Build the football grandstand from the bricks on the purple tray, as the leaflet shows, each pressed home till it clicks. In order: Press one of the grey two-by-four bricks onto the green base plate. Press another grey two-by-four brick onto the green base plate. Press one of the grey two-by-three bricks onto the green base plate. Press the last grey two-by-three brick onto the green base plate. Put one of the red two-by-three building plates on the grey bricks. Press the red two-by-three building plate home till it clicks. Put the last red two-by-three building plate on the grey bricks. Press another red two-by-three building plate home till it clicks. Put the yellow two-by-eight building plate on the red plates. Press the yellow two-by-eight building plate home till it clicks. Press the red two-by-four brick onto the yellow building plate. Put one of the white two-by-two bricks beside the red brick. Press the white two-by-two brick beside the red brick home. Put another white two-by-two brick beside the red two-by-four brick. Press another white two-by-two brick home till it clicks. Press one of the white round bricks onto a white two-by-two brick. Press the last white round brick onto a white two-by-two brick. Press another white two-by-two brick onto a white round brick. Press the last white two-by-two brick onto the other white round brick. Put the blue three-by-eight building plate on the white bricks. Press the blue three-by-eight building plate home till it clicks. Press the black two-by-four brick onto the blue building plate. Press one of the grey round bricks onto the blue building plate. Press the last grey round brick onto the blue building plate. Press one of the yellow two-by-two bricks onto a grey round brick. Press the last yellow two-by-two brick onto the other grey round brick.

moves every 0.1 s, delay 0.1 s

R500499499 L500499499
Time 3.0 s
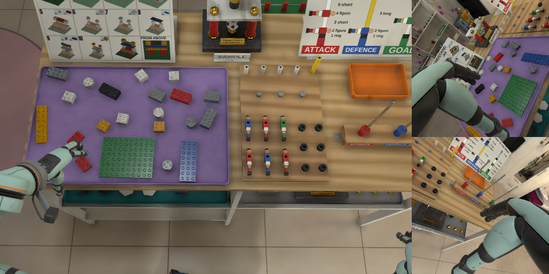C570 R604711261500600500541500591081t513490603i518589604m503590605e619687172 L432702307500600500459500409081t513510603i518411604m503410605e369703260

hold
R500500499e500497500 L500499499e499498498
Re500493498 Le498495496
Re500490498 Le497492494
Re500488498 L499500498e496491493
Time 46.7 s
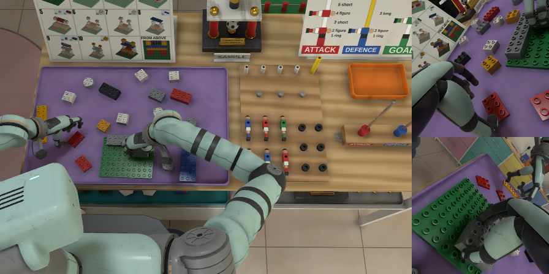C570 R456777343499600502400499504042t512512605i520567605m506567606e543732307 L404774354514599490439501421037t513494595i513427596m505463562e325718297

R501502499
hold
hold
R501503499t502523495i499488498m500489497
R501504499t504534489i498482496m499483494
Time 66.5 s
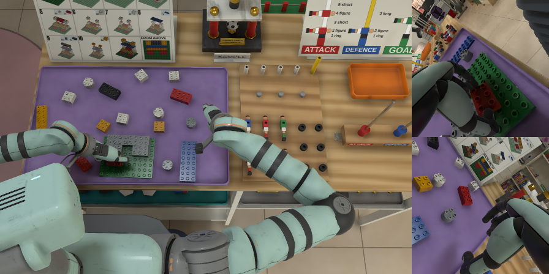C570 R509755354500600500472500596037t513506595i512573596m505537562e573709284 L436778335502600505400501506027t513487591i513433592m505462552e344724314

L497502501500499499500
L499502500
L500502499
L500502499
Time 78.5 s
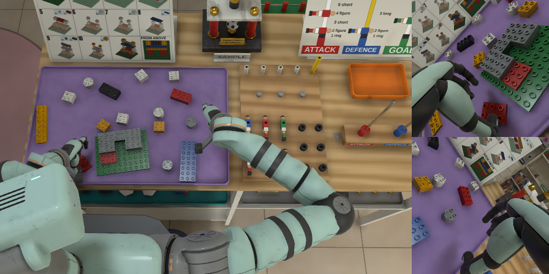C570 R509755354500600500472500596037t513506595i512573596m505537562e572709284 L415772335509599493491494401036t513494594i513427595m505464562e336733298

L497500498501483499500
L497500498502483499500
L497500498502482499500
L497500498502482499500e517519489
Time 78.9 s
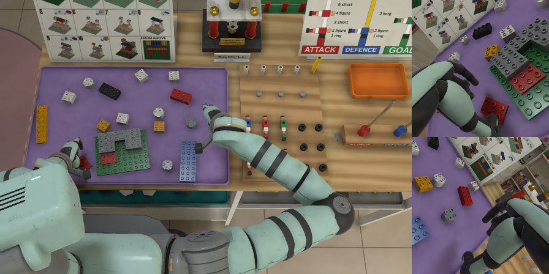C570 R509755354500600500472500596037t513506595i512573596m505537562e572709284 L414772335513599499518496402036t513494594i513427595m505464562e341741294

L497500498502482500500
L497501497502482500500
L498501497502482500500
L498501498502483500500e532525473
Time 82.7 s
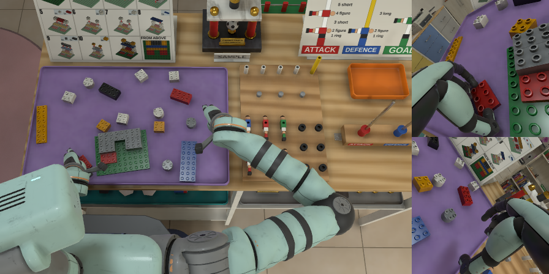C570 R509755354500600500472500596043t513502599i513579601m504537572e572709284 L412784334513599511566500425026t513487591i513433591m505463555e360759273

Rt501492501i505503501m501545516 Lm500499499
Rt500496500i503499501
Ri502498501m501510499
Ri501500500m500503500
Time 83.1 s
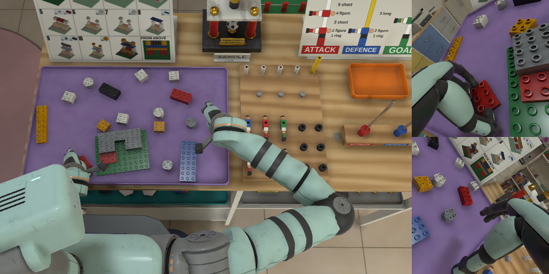C570 R509755354500600500472500596081t513490603i520590604m505588605e572709284 L412784334513599511566500425027t513487591i513433591m505463553e360759273

hold
R498499501500499500500t500505501i500495501m500495500 L499497499
R496501504500497500500m500495500 L499493499
R492503509500492500500t500505501m500495500 L500488500500501500500
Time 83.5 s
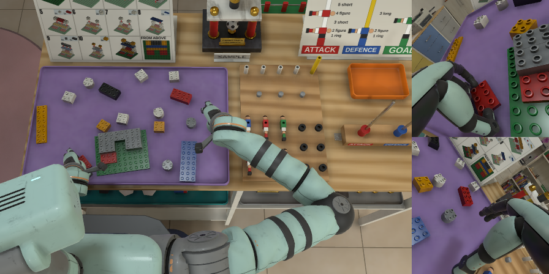C570 R508756355500600500471500596081t513490604i520588604m505589605e572709284 L412784334513599511566500425027t513487591i513433591m505463553e360759273

R488506516500487500500t500506501i500497500m500499500 L501483500500503500500
R485508521500485500500t500501500i500499500m500499500 L504482500500507501500
R484509523501483500500i500501500 L507485500499512501500e497496512
R483509523501482500500 L509487501499515501500e490493518
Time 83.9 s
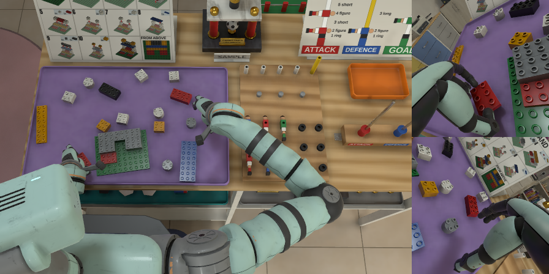C570 R503760363500600499452501588074t513497605i520583605m505584605e568713291 L413777335513599509560500420027t513487591i513433591m505463553e363760273

R482509524501482500500 L510490501499517501500
R482510524501481500500 L510492501499518502500
R483510523501481500500 L511492502500518502500
R484509523501482500500 L511493502500518501500
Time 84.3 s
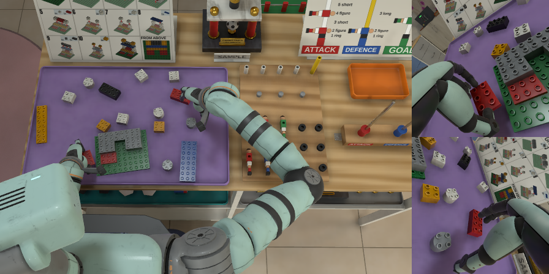C570 R496764373500600499431500573076t513495604i520584605m505584605e560717301 L417774335512599505540500408027t513487591i513433591m505463553e358756281

R484509524501482499500 L511494501499518501500e485484523
R483510523501483499500 L511494501499518501500
R484509522501484500500 L511495501499518501500
R487507517501486500500 L510496501500518501500
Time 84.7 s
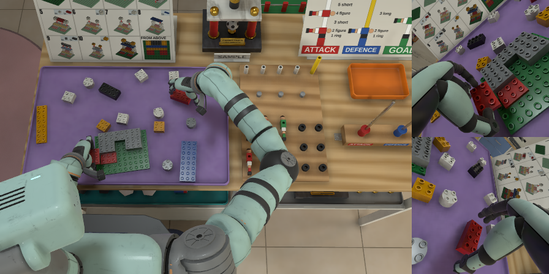C570 R489769384500600500414500551076t513495604i520584605m505584605e548720312 L423772336510599501513500401027t513487591i513433591m505463553e353750291

R491504511501491500500 L511496501500518501500
R496501505501495500500 L511496501500518501500
R499499501 L511496500500518501500
L512496500500518501500
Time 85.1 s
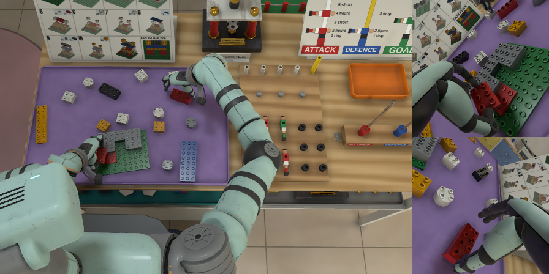C570 R485772390500600500407500536076t513495604i520584605m505584605e538721318 L428770337507600499482500402027t513487591i513433591m505463553e350744298

L512497501500518502500e496485517
L511498502501518501500e496485516
L511498501501518501500
L511497501501518501500
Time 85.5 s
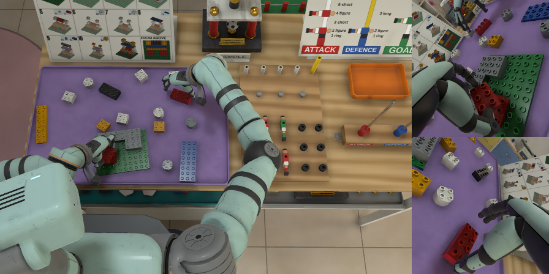C570 R485772390500600500407500536076t513495604i520584605m505584605e538721318 L433770338504600498455500411027t513487591i513433591m505463553e348738305

L511498501501518501500
L511499500501518501500
L511499500501518501500
L511499500501517501500
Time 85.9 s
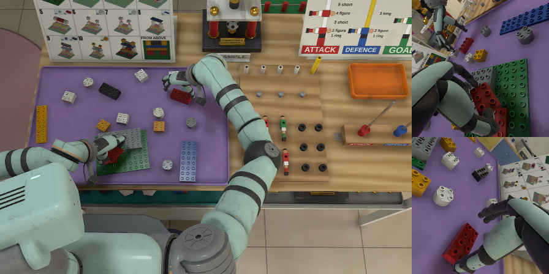C570 R485772390500600500407500536076t513495604i520584605m505584605e538721318 L438770339501600499434500425026t513487590i513433591m505463553e349734310

L511499501501517501500
L512499501501518500500
L511500501501518500500
L511501500502518501500
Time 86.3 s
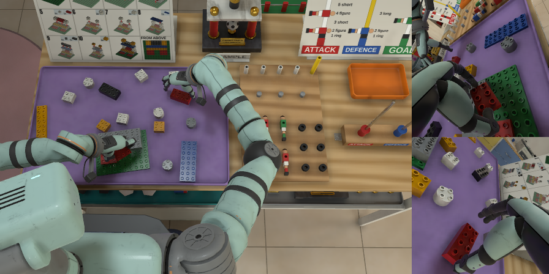C570 R485772390500600500407500536076t513495604i520584605m505584605e538721318 L444770339499600501414500448026t513487590i513433591m505463553e351730315

L511502500502517501500
L510503500501516500500
L509503501501515500500
L508505500501513500500
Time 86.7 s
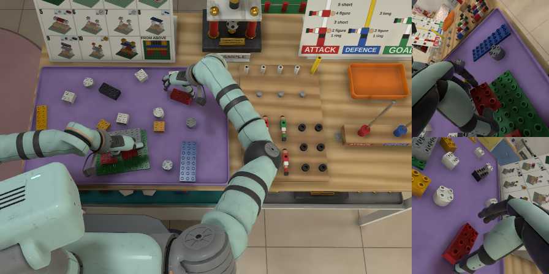C570 R485772390500600500407500536076t513495604i520584605m505584605e538721318 L448772340499600503404500472027t513487591i513432591m505463553e354726319

L506508500501510500500
L503511500501507500500
L501510499
L500507498
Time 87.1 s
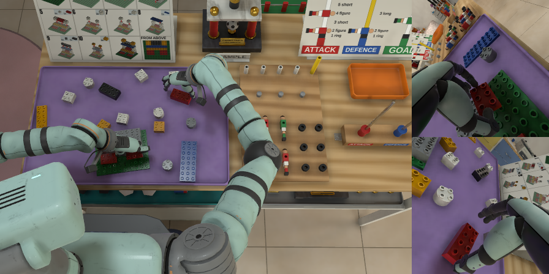C570 R485772390500600500407500536076t513495604i520584605m505584605e538721318 L451777341499600505401500486027t513487591i513432591m505463553e357726321

hold
hold
hold
L499500501501501498500
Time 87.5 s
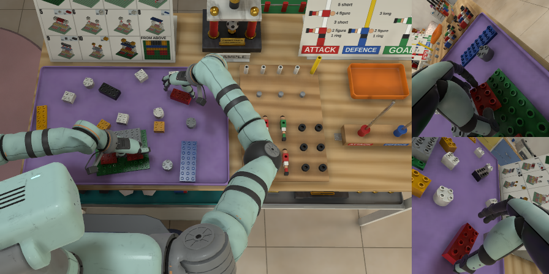C570 R485772390500600500407500536076t513495604i520584605m505584605e539721318 L451778340499600505401500486027t513487591i513432591m505463553e357727320

L499501503501501497500
L499500502500501497500t499496500i501505499m500500499
L499500501
L499502500501500499500
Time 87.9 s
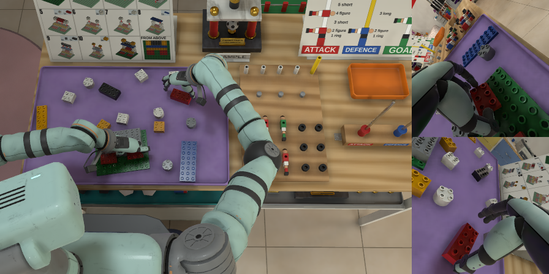C570 R485772390500600500407500536076t513495604i520584605m505584605e538721318 L451779341503600505401504487027t513487591i513433591m505462553e356728319

L500502499
L500502499
L500504499
L499504499
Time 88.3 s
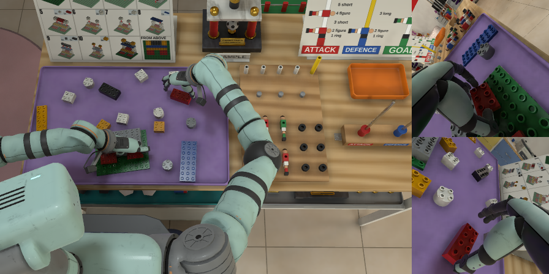C570 R485772390500600500407500536076t513495604i520584605m505584605e538721318 L451780342504600506401505487027t512487591i513433591m505463552e356729319

L499505499
L499506499
L499505499
L499504500
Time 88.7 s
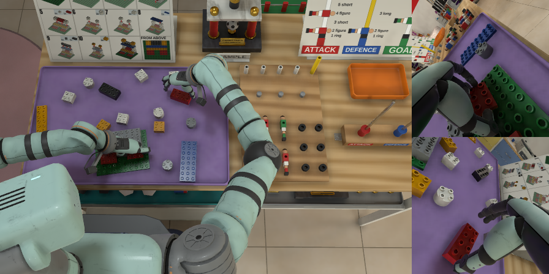C570 R485772390500600500407500536076t513495604i520584605m505584605e538721318 L451781341504600506401505487027t512487591i514432590m505463552e356729318

hold
Lt502495499
hold
L499503500
L499500499
L500496499
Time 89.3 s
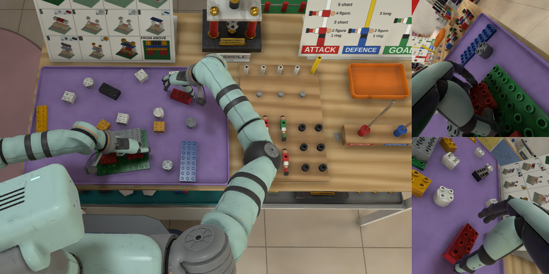C570 R485772390500600500407500536076t513495604i520584605m505584605e538721318 L451781342505600506401505488027t513487590i514432590m505463552e356729318

L500494499
L500494499
L500495497
L500496497
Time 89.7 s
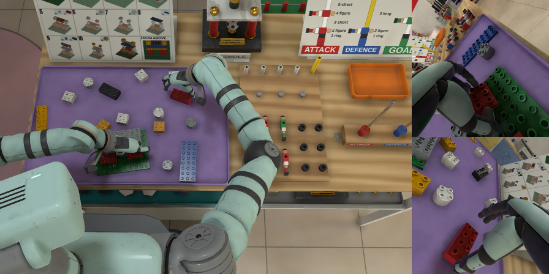C570 R485772390500600500407500536076t513495604i520584605m505584605e538721318 L451779342504600506401505487027t514487590i513432591m505463552e356729319

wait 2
L500499499
hold
L500499498500500499500
L499500498500500495500
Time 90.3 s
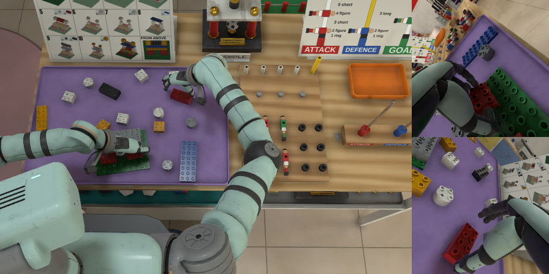C570 R485772390500600500407500536076t513495604i520584605m505584605e538721318 L451779341504600506401504487027t514487590i513432591m505463552e356728319

L498502498500499492500
L498503498501499494500
L499503498
L500503499
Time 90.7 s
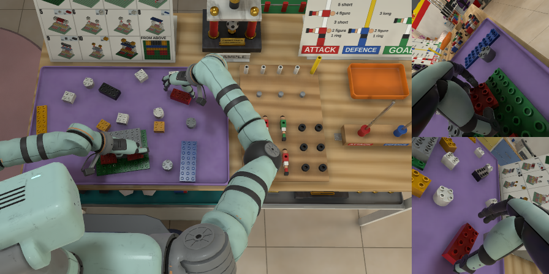C570 R485772390500600500407500536076t513495604i520584605m505584605e539721318 L451780341511599506402512486027t514487590i513432591m505463552e353731315

L500502500
L499502500
L499502500
L500501500
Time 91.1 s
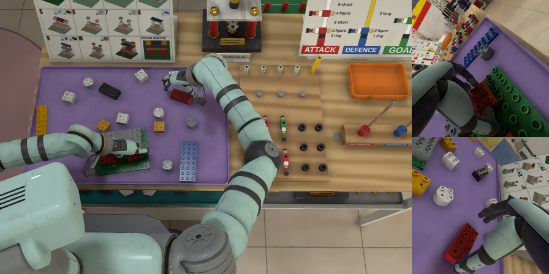C570 R485772390500600500407500536076t513495604i520584605m505584605e538721318 L451782341512599507402513487026t514486590i513432591m505463552e353732315

L500501500
L500503500
Lt499496500
L500504500
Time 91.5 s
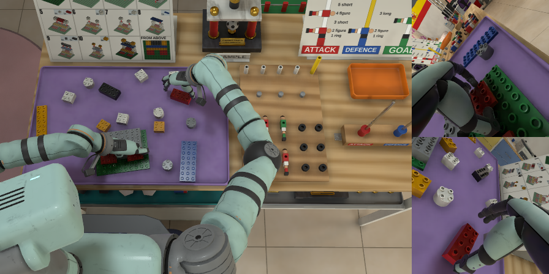C570 R485772390500600500407500536076t513495604i520584605m505584605e538721318 L451782341512599507402513486026t514486590i513432591m505463552e354732315

hold
hold
L500500499
L500496498500501500500
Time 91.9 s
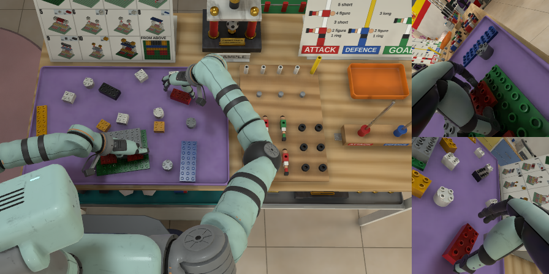C570 R485772390500600500407500536076t513495604i520584605m505584605e538721318 L451782341512599507402512486026t514486590i513432591m505463552e354732315

L500496499500504500500
L499497499500506499500
L499499499500504499500
L500500499
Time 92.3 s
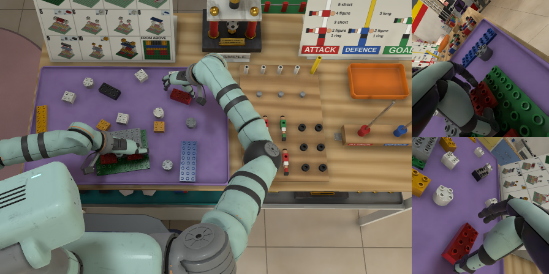C570 R485772390500600500407500536076t513495604i520584605m505584605e538721318 L451782341512599506401512490027t513487590i513432591m505463552e354730316

L500501499
L500501499
hold
Lt500496500i501506498
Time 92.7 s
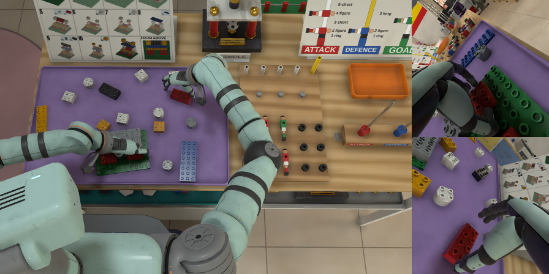C570 R485772390500600500407500536076t513495604i520584605m505584605e538721318 L450782341512599506401513493026t513486590i513432591m505463552e354730316

hold
hold
L500499499
L500497498
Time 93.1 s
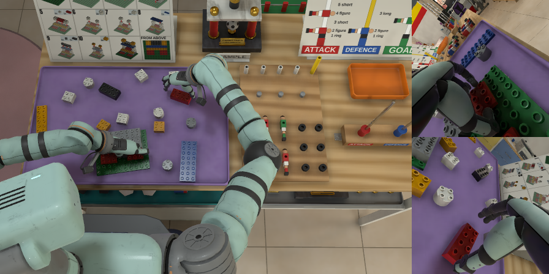C570 R485772390500600500407500536076t513495604i520584605m505584605e538721318 L451782341512599506401513493027t513487590i514432591m505463552e354730317

hold
L499498499
hold
L499500499
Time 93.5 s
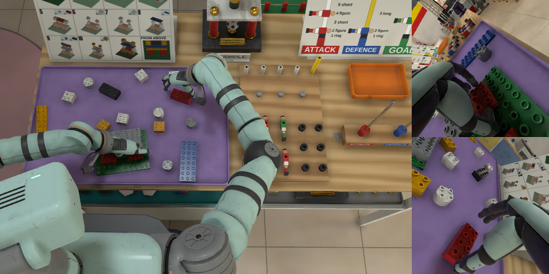C570 R485772390500600500407500536076t513495604i520584605m505584605e538721318 L450782341512599506401513493027t513487591i514433591m505463552e354730317

L500501499
L500502499
hold
hold
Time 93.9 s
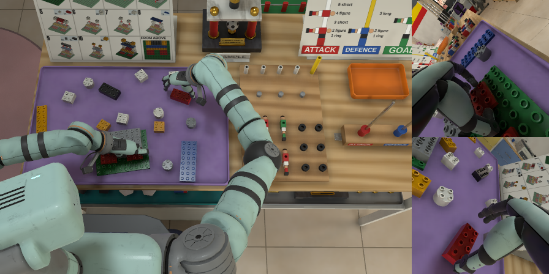C570 R485772390500600500407500536076t513495604i520584605m505584605e538721318 L450782341512599506401513493027t513487590i514433591m505463552e354730316

L500499499
L500497499
L500496499
L500497499
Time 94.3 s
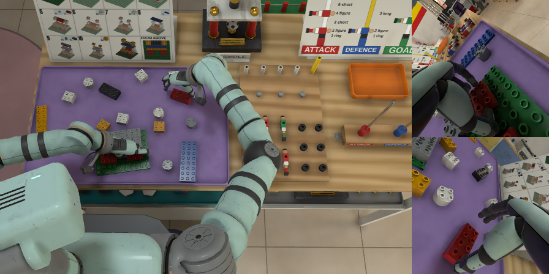C570 R485772390500600500407500536076t513495604i520584605m505584605e538721318 L450782341512599506401513493027t513487591i514433591m505463552e354730317

L500499499
L500501499
L500502499
L500502499
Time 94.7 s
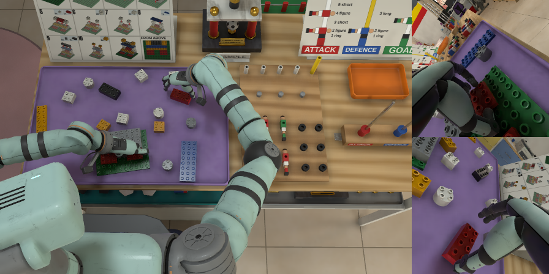C570 R485772390500600500407500536076t513495604i520584605m505584605e539721318 L450782341512599506401513493027t513487591i514433591m505463552e354730317

hold
hold
L500499499t500498500i500503499
L500497498t500501500i500501500
Lt499501500i500499500
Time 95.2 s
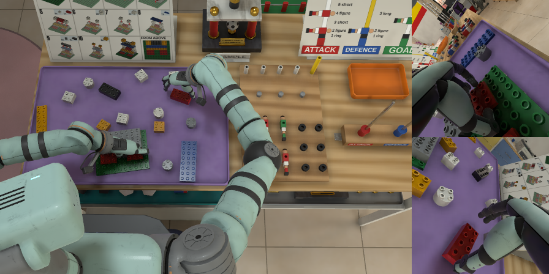C570 R485772390500600500407500536076t513495604i520584605m505584605e538721318 L450782341512599506401512493027t513487590i514433591m505463552e354730317

L500497499t499501500i500498500
L500496499t499502500i500497501
L500495499t500503502i500497503
L500493499t501508508i500492510m500501504
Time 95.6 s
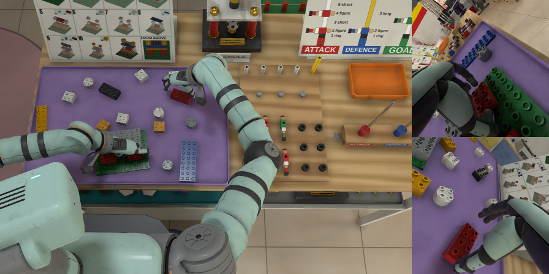C570 R485772390500600500407500536076t513495604i520584605m505584605e539721318 L451781341512599506401513493029t512488591i513431591m505463552e354729317

L500489499t501511512i500491513m500502506
L499487499t500510511m500502506
L499487499t501506507m500500505
L498491499499500502500t501503502i500499501m500499504
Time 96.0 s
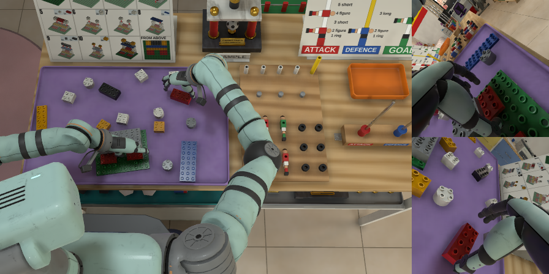C570 R485772390500600500407500536076t513495604i520584605m505584605e538721318 L451777341512599506401513493045t513500602i513420604m505465558e353727318

L497496498499499503500t500501501m500499503
L496497498499499504500t499501500m500499502
L495496499499499505500
L494496498498499506500m500500501
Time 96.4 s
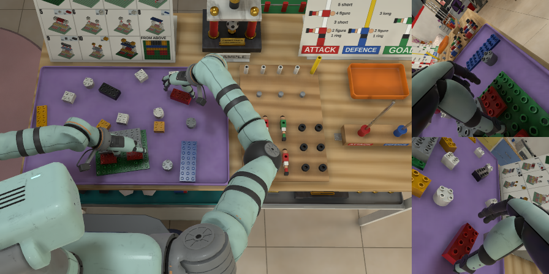C570 R485772390500600500407500536076t513495604i520584605m505584605e538721318 L450775341509599505401510491048t514502605i513419605m505464561e353725319

L492496498498498507500
L491496498498498508500
L490496497498498509500
L491496498498498508500
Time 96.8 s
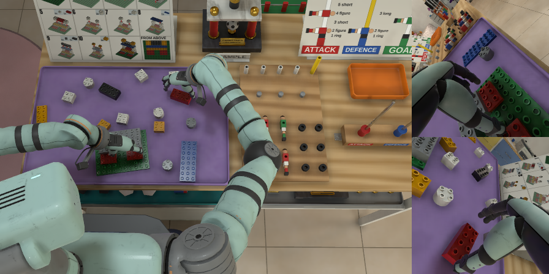C570 R485772390500600500407500536076t513495604i520584605m505584605e538721318 L446774340498600502401498489049t513503605i513419605m505464562e353721322

L493497499498498507500
L494498498498499506500
L495499498498499505500
L496500499
